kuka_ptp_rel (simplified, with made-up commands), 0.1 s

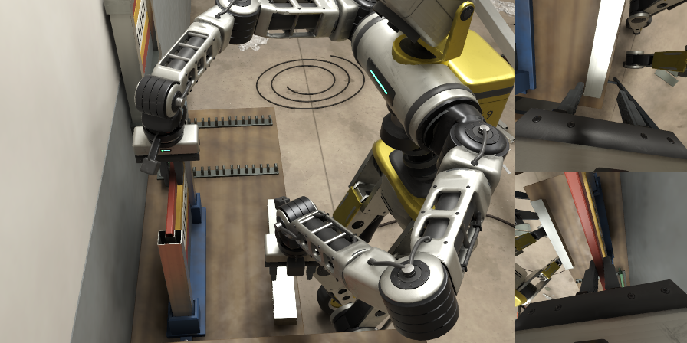R joints 102 -1 -97 55 -78 96 -23, 516 13 1040, -2 -9 -100, 98 -20 0, 12. L joints 94 50 -120 126 79 -61 154, 321 161 857, -3 -12 -99, -97 23 0, 61. Torso joints 423. Base. Camera 548 744 1790, -18 -67 -72, -97 26 0

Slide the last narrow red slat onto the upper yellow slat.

R: PTP_REL {A1 -1.03, A2 0.20, A3 -0.49, A4 0.58, A5 -0.54, A6 -1.05, A7 0.30}
R: GRIP(0.0)
